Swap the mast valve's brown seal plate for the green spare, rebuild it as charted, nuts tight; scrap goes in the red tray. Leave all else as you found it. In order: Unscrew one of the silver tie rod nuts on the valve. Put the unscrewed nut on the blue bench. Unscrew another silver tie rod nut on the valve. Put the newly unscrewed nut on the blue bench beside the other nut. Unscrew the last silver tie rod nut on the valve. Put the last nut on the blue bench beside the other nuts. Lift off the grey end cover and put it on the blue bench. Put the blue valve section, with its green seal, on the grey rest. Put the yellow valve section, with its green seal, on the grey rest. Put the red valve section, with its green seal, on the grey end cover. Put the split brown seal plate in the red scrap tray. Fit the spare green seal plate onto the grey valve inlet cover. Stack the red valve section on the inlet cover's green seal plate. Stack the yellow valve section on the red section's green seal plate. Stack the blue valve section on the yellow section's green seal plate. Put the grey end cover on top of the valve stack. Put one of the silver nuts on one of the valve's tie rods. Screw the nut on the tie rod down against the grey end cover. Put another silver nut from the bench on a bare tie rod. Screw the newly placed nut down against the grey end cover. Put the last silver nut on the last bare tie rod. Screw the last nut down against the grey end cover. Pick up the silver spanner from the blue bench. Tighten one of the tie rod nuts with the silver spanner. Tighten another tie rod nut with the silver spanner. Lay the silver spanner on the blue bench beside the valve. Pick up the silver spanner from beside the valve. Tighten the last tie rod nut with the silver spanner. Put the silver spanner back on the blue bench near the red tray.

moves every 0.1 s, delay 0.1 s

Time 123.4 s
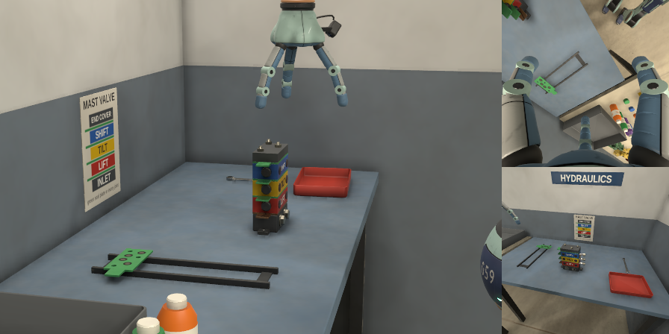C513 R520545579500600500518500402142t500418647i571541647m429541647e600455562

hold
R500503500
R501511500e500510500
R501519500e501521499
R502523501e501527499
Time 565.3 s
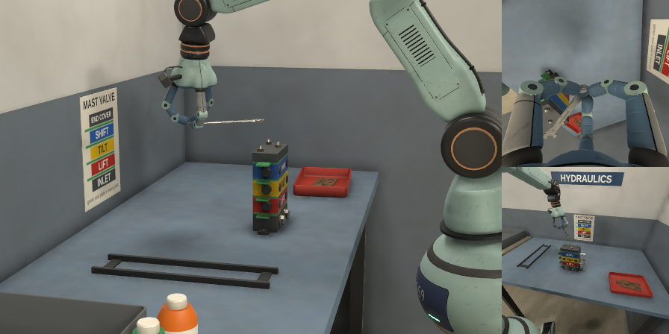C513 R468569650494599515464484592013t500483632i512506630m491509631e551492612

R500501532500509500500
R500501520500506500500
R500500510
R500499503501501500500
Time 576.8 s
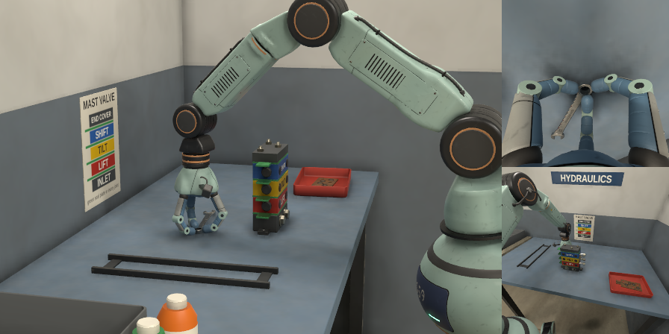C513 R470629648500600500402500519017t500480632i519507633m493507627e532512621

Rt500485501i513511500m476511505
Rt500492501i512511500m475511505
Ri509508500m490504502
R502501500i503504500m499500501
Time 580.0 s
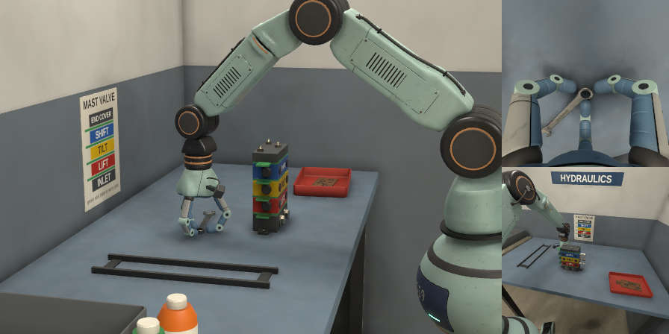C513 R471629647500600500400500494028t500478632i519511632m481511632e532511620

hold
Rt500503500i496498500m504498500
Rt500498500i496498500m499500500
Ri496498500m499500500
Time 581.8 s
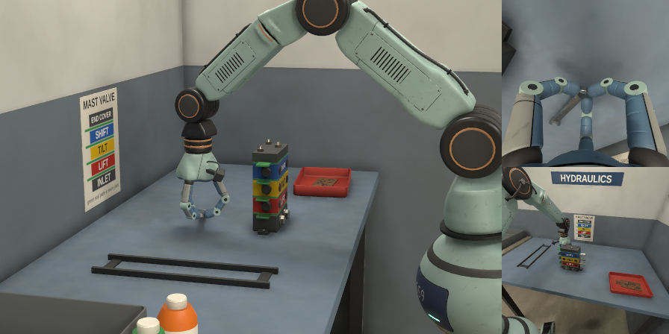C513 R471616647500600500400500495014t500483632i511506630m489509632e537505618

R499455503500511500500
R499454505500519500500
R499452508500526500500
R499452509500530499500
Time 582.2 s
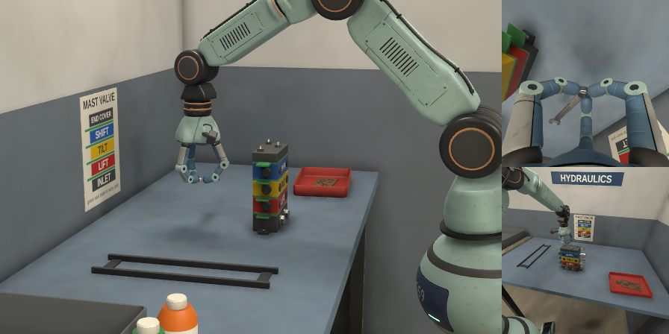C513 R471595649500600500402500522014t500483632i511506630m489509632e544498617

R498452510500533499500t500514490i488492491m511485486
R498453510500533500500
R499461512500533500500
R498470515501533500500
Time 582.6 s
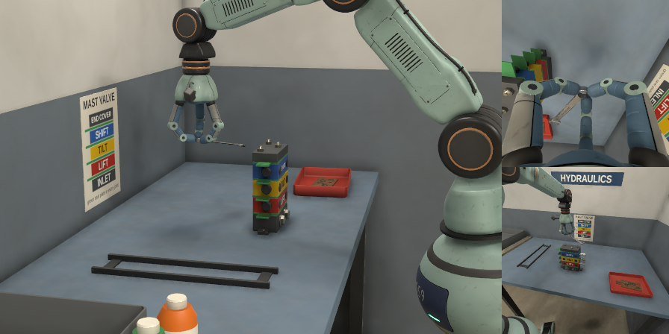C513 R470575653500600499425500566014t500483632i511506630m489509632e547496617

R497479518500533499500
R497487519500531500500i489493492m511484486
R498493517500526500500
R499497514500520500500
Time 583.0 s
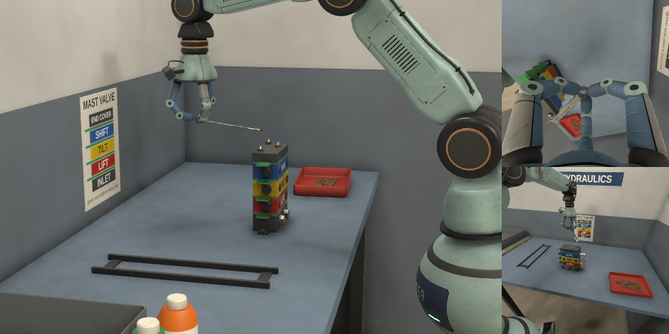C513 R469568661500600499463501593014t500483632i511506630m488509632e545498621

R499499508501511500500
hold
Ri490493493m511484485
hold
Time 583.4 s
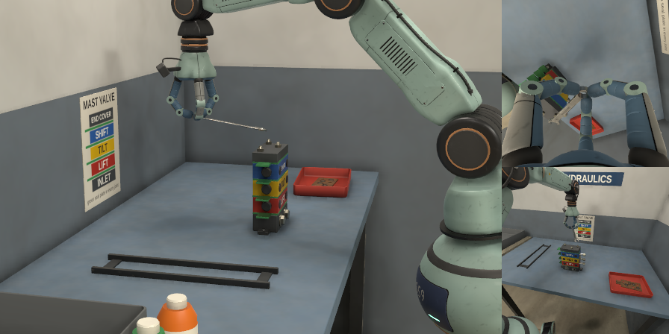C513 R469568663500600500472500596014t500483632i511506630m488509632e545499622

R500501500
R499504505501504500500
R499508510502508500500
R499514510502508500500i491493494m510483484
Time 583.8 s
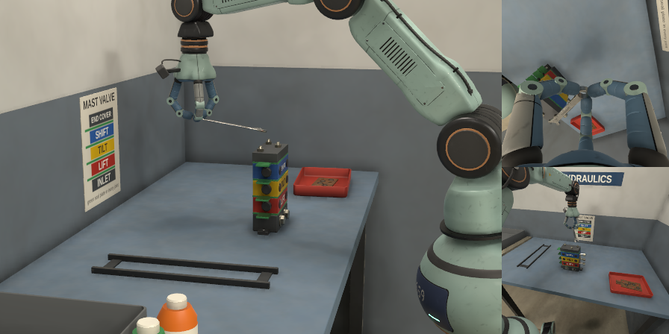C513 R468570666500600502478498598014t500483632i511506630m488509632e544500623

R498520507502506500500
R498523503
R498524500
R499521499
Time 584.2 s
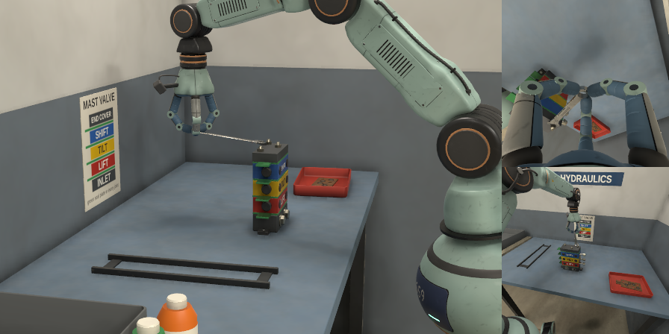C513 R467580667500600503483497599014t500482632i511506631m488508632e542502624

R499519499
R499511499i491494494m510482486
R500504500
hold
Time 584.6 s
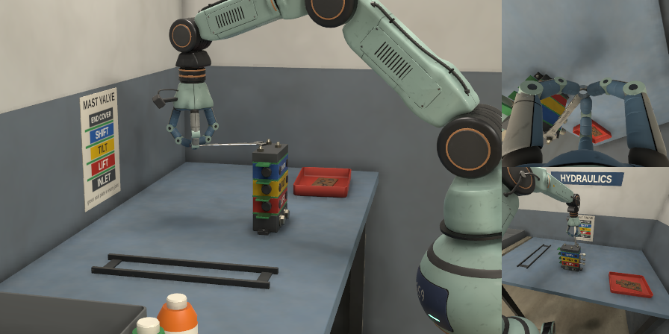C513 R467585667500600503483497599014t500482632i511505631m488508631e541503624

R500500500
hold
R500500500
R501500500500499501500
R502500501
R503500502t500515489i491495493m509483487
R503500501
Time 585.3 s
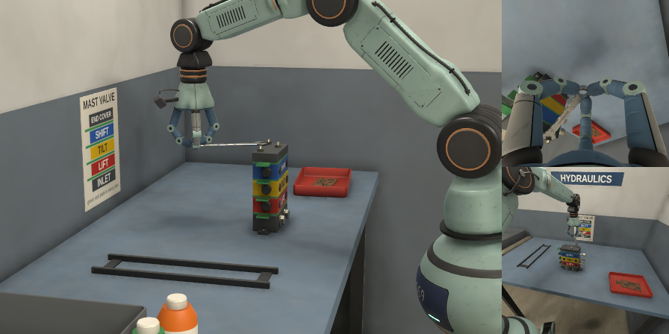C513 R468585667500600503482497598014t500482632i511505631m488508631e542503624

R504500501
hold
hold
R499500501500501500500
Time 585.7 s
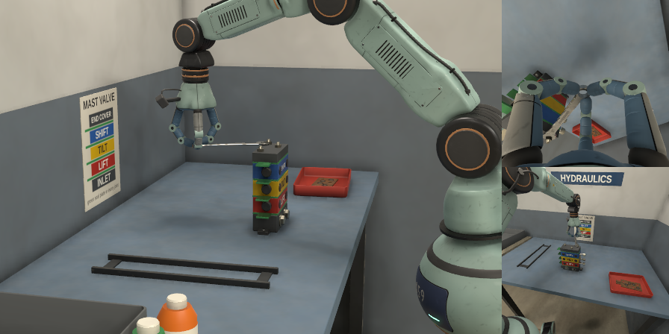C513 R469585668500600503482497598014t500482632i511505631m488508631e542502624

R497500501500502500500
R496500502500503501500
R496500502
R498500502500501500500
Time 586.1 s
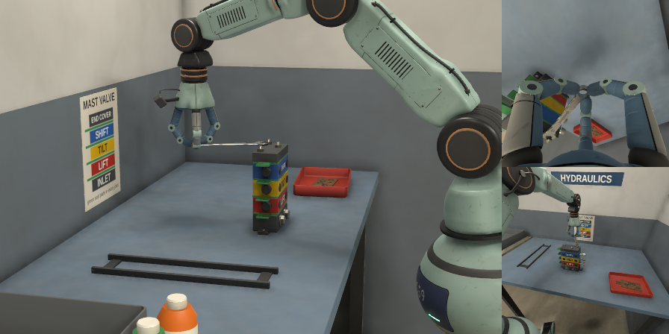C513 R467585668500600503485497599014t500482632i511505631m488508631e541503625

R499500501500501500500
hold
hold
R500500500i491494493m509483488
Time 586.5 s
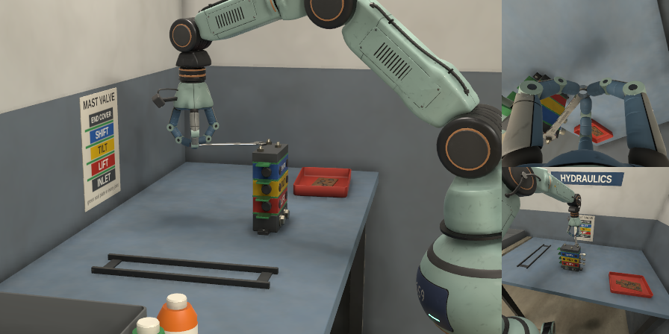C513 R467585669500600503486497599014t500482632i511505631m488508631e541504625

R501500500
R502500501500499500500
R503500501
R504500501
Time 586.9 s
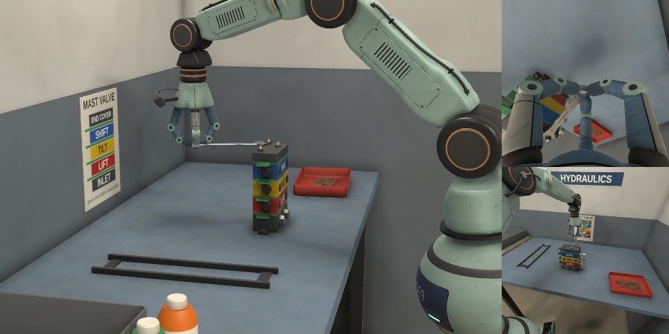C513 R468585669500600503485497599014t500482632i511505631m488508631e541504625

R504500501
hold
hold
R500498496500498501500
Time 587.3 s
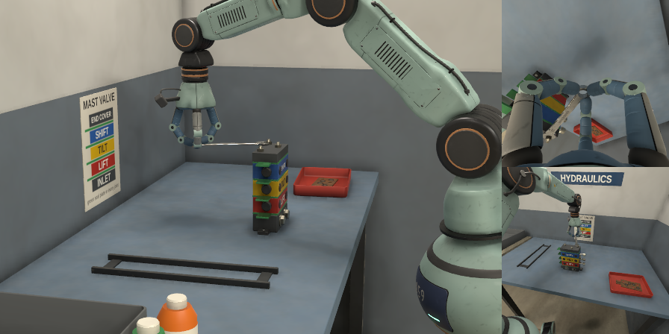C513 R468585669500600503485497599014t500482632i511505631m488508631e542503625

R497496493500497501500
R495494494500498500500
R494491496
R496482498
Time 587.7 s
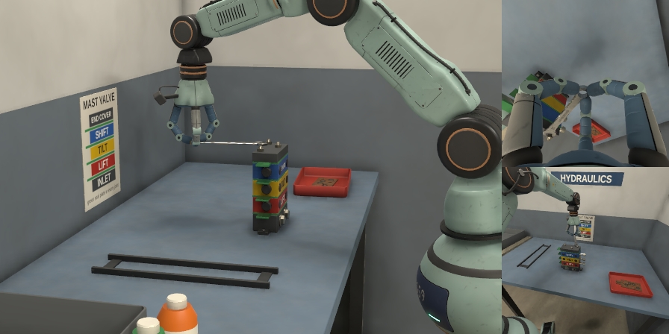C513 R467582667500600503482497598014t500482632i511505631m488508631e542503624

R500473500
R501474501t500516488i492494494
R501480501
R503487501
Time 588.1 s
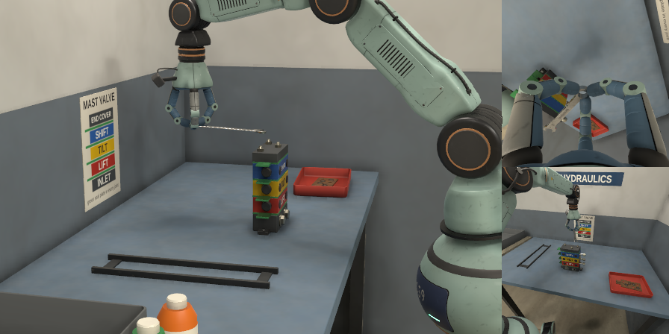C513 R467572667499600503482497598014t500482632i511505631m487508632e543501624

R505491502
R504495502
R502499501
hold
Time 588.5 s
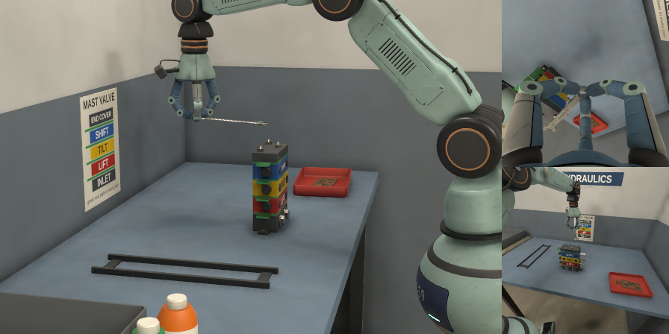C513 R468569667499600503482497598014t500482632i511505631m487508632e544500624

hold
R502500493500494499500
R505500484500488499500
R508499474499481500500
R512499466499474500500i493494494
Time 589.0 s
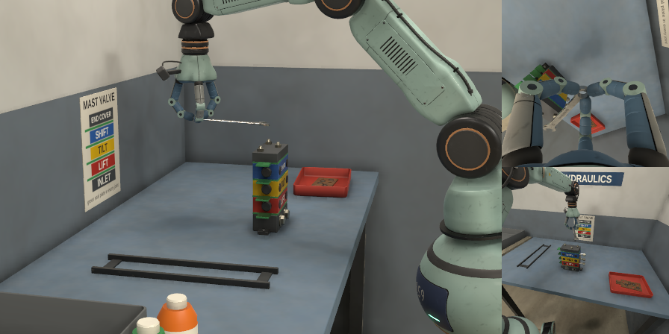C513 R470570663500600503470497595014t500482632i511505631m487508632e547496620

R517499462500470500500
R521499463500469499500
R524499467499470499500
R524499472499473499500t500516487i494494495
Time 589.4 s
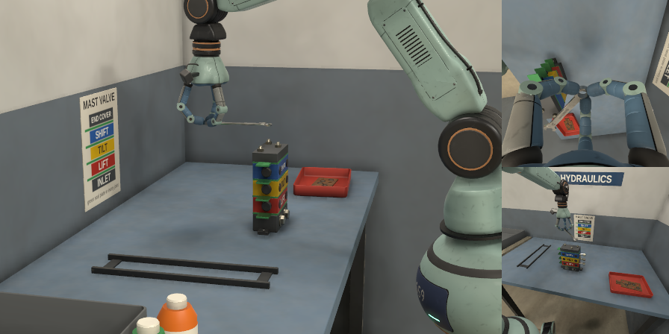C513 R478569647498600502431497572014t500482632i511505631m487508632e558487610

R520499479499480499500
R513500486500488499500
R506500493500494500500
hold
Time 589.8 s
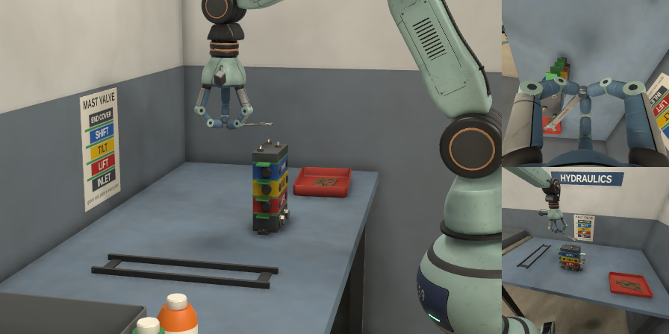C513 R486569639498600502414498551014t500482632i511505631m487508632e565483606

hold
hold
R499506501
R499513500
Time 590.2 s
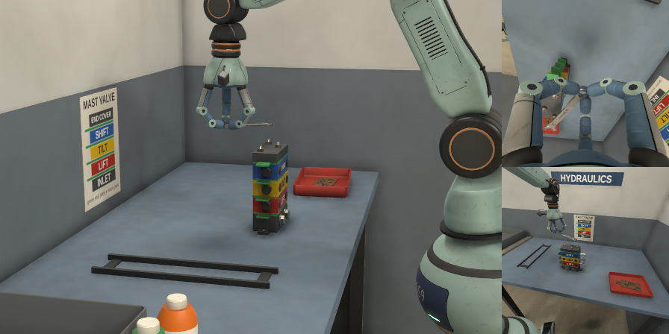C513 R486569639498600501414497551014t500482632i511505631m487508632e564484606

R500518500501500501500
R500520500
R500521499i495493496
R499520499
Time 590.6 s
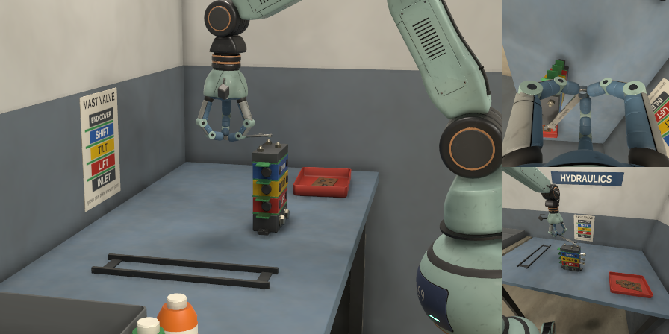C513 R486578639497600502414496551014t500482632i511505631m487508632e562485607

R499517500
R500513500
R501507500500501501500
hold
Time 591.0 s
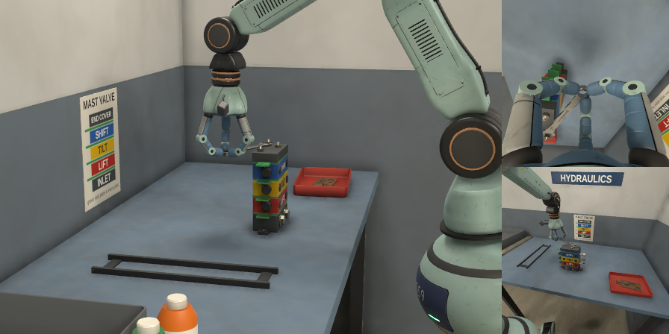C513 R486585638497600502414496551014t500482632i512504632m488508631e560486607

R500500500
hold
hold
R501500502
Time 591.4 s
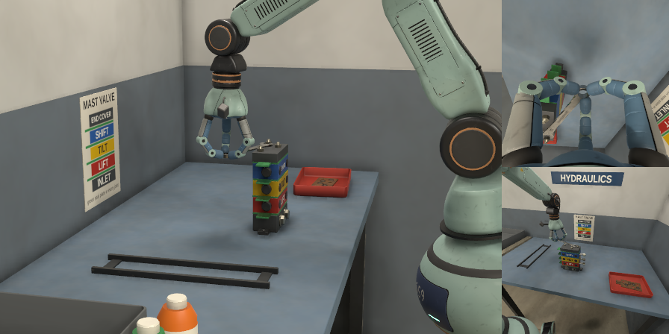C513 R486585638496600502414496551014t500482632i512504632m488508631e561485607

R501500503
R501500504
R501500504500499500500i493495495
R502500503
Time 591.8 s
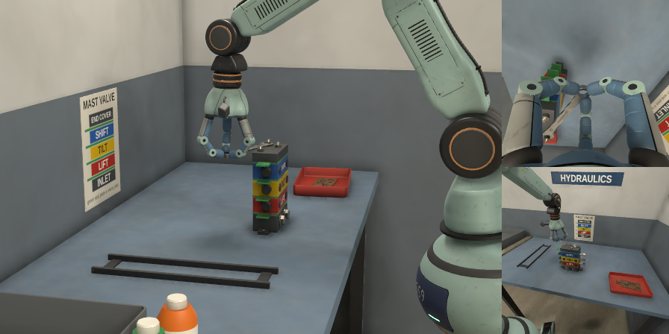C513 R486585640497600502414496551014t500482632i512504632m488508631e561486608

R502500503
hold
hold
hold
R501500505500501500500
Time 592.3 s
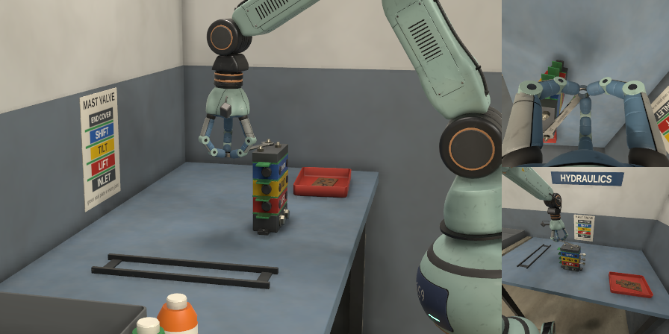C513 R487585641497600502414496551014t500482632i512504632m488508631e561485608

R500500509500504500500
R492501513500510500500
R484501518500517500500
R479500526500524500500
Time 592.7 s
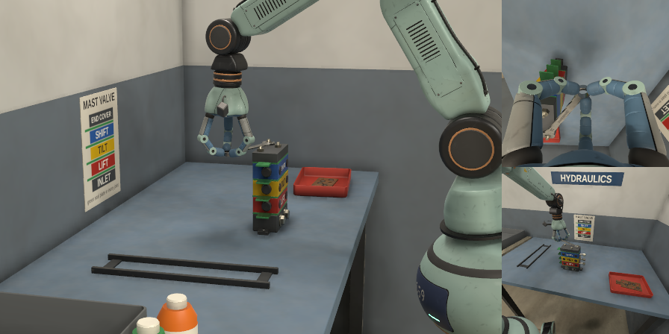C513 R484585645497600503420496560014t500482632i512504632m488508631e557488611

R477500533500530501500
R479501541500535501500
R483501546500537500500
R490501546500535500500
